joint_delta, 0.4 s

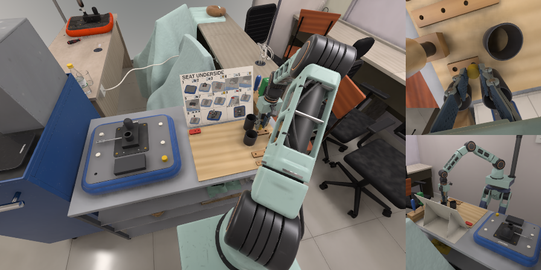R joints 41 57 12 78 -15 46 -24, 523 -330 84, 0 0 -100, 0 100 0, 25. Torso joints 392. Base. Camera -6 118 772, 61 -14 -78, -23 -97 0

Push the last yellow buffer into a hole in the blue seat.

R485449505556503496512492 B500500500
